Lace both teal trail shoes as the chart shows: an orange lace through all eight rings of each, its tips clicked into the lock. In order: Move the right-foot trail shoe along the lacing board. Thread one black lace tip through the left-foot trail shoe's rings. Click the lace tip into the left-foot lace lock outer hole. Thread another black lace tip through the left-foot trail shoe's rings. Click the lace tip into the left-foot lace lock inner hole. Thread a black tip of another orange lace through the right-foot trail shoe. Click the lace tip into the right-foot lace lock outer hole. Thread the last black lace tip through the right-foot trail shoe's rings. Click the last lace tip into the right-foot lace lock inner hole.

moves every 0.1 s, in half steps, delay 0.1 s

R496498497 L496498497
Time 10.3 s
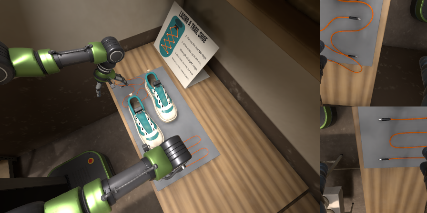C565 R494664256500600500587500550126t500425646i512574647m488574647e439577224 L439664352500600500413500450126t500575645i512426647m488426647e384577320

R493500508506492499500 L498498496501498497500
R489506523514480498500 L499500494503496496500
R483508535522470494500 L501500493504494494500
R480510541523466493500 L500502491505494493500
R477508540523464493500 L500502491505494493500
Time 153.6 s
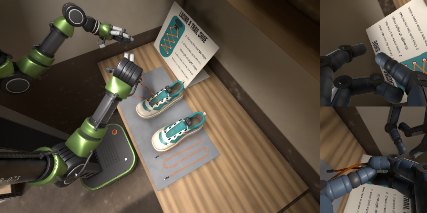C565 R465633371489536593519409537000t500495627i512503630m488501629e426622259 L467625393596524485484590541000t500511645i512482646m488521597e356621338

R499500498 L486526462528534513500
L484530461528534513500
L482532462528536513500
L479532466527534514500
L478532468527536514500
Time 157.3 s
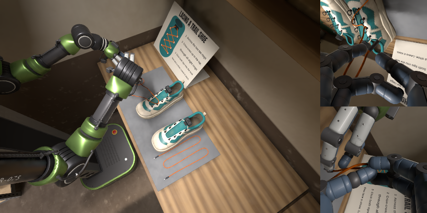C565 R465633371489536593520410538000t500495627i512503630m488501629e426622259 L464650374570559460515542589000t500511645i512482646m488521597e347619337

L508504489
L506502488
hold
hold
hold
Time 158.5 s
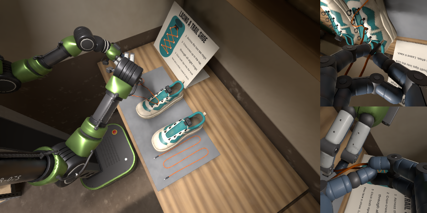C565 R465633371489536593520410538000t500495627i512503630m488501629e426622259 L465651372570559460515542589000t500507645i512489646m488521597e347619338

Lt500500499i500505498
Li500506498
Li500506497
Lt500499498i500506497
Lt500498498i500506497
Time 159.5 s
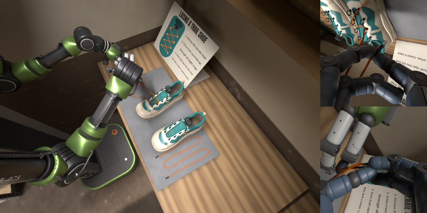C565 R465633371489536593520410538000t500495627i512503629m488503629e426622259 L465651372570559460515542589000t500508645i512493645m488521597e347619338

Rm500520501
Rt500486501i500516501m500516501
Ri500509500
hold
hold
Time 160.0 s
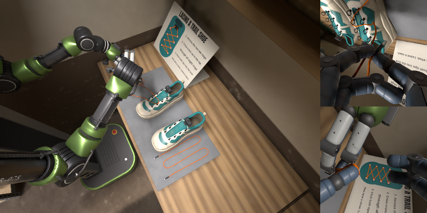C565 R465633371489536593520410538037t500472629i512526631m488526631e426622259 L465651372570559460515542589000t500508645i512493645m488521597e347619338

hold
hold
hold
hold
R498496492499502498500
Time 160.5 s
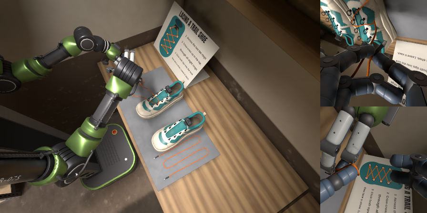C565 R465633371489536593520410538040t500471629i512528631m488528631e426622259 L465651372570559460515542589000t500508645i512493645m488521597e347619338

R500492487496502495500
R499490480492502493500
R499490476491502491500
R501488466488504488500
R502486457485506487500
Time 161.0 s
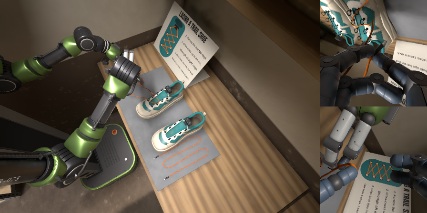C565 R465632368492541591516410541040t500471629i512528631m488528631e425622258 L465651372570559460515542589000t500508645i512493645m488521597e347619338

R503482450481508485500
R503482445480510485500
R504482445480510485500
R504484449481510487500
R501490464487508491500
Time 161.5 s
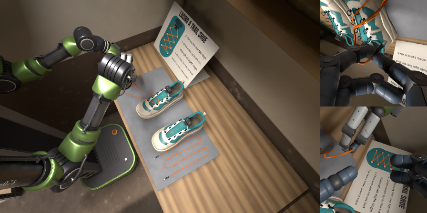C565 R467629357502553585510415553040t500471629i512528631m488528631e423622255 L465651372570559460515542589000t500508645i512493645m488521597e347619338

R499494480
hold
hold
hold
hold
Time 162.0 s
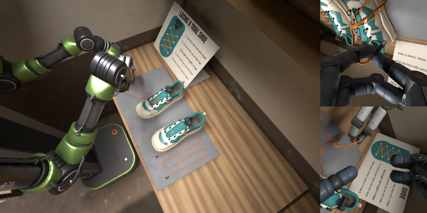C565 R467628353506557582509418556040t500471629i512528631m488528631e422622254 L465651372570559460515542589000t500508645i512493645m488521597e347619338

hold
hold
hold
hold
hold
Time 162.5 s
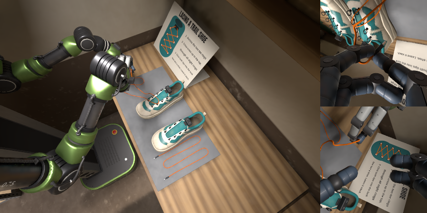C565 R467628354506557582509418556040t500471629i512528631m488528631e422622254 L465651372570559460515542589000t500508645i512493645m488521597e347619338

hold
hold
hold
hold
hold
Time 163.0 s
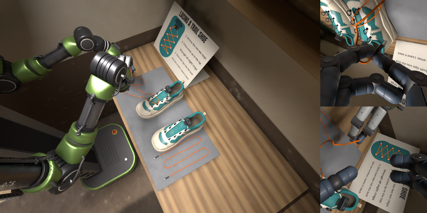C565 R467628354506557582509418556040t500471629i512528631m488528631e422622254 L465651372570559460515542589000t500508645i512493645m488521597e347619338

hold
hold
hold
R505506496499504503500t500504500i500496500m500496500 L501502497487492500500
R510514493498510505500t500512500i500488500m500488500 L505506497475484499500
R516520492497514508500i500488500m500488500 L508510498464478499500
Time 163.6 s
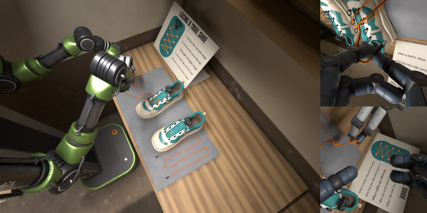C565 R467628353506557582509418556039t500472629i512527631m488527631e422622254 L465651372571558460515543589000t500508645i512493645m488521597e347619338

R518522491497516508500t500504499i500497499m500497499 L511510499462476500500
R520522490497516508500t500502500i500498500m500497500 L511510499461476501500
R517522490499516507500t500504498i500497499m500497499 L510510497461476501500
R517522490499516507500t500509495i500492497m500492497 L510510497461476503500
R517520490500516509500t500501500i500499500m500499500 L507512497461474503500
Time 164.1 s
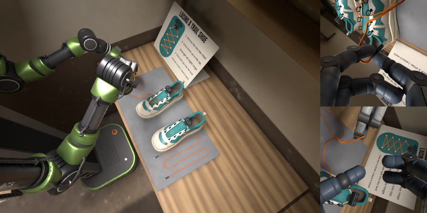C565 R472634352512559580522420556016t500483628i512517630m488516630e422622253 L468653372578546458499568573000t500508645i512493645m488521597e350620339

R518520491498516510500t500504499i500497499m500496499 L509512496461474503500
R518522491497516508500t500497503i500501502m500502502 L509512496461476503500
R518520491497516508500i500501501 L510512497462476505500
R518522491499516507500m500502501 L510512497462476505500
R517520490499516507500 L509512496463476507500
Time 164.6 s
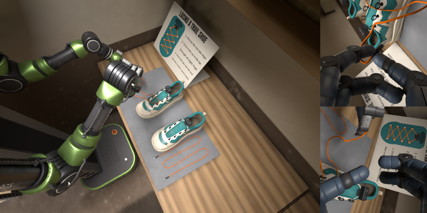C565 R476639350518561577533422554013t500485629i512515630m488515631e422622254 L471656372585536462485586549000t500508645i512493645m488521597e352620339

R517522490499516507500 L509512496463476507500
R517520490497516508500 L510512493461478507500
R518522491497516508500 L510514493461478507500
R518520491497514508500 L510514493460478510500
R518520491499514507500 L510514493462476509500
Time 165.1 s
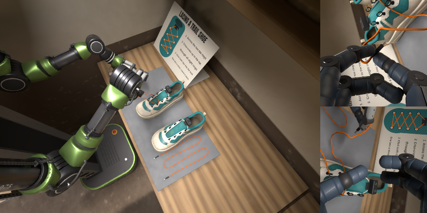C565 R480643348523563574543425551014t500484629i512515630m488515631e422622254 L473658371589531467475594523000t500508645i512493645m488521597e354621340

R518520491499516507500 L510512493461478512500
R518520491499516507500 L510514493463478511500
R518522491497516508500 L510514493461478512500
R520522490497516508500 L511514490462478514500
R520520490497516508500 L511514490462478514500
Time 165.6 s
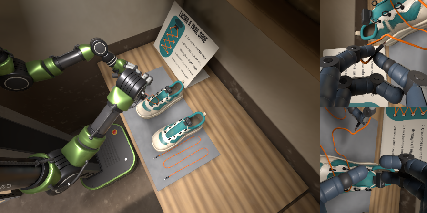C565 R484648347527565571552428546014t500484629i512515630m488515631e423622254 L475662370592530474467594491000t500508645i512493645m488521597e356621342

R518520491499516507500 L512512492463480516500
R518520491499516507500 L511514490463480516500
R517522490499516507500 L511512490464480517500
R517522490497516508500 L510512489462480518500
R517520490497516508500 L513512489462480518500
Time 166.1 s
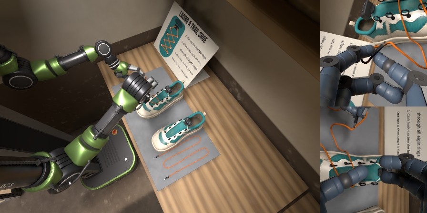C565 R489653345532568566563433540014t500484629i512515630m488515631e424622255 L478665368592535480460581457000t500508645i512493645m488521597e360622345

R518520491497516508500 L513512489463482520500
R518520491499516507500 L513512489466482521500
R519520493499516507500 L513510489466482521500
R518520491500516509500 L512512488464482522500
R518520491497516508500 L512512488465484524500
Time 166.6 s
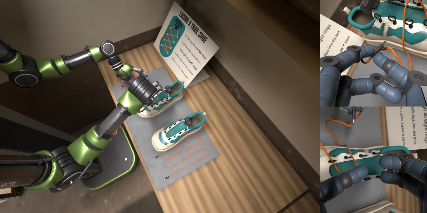C565 R493658343535571561571437533014t500484629i512515630m488515631e425622256 L481668366588543483457560432000t500508645i512493645m488521597e365622347

R518520491497514508500 L513510489465484524500
R516520492497514508500 L512510488466484525500
R516522492497516508500 L512510488466484525500
R514522493497516508500 L512508488466486527500
R513522496497516508500 L512506488466488527500
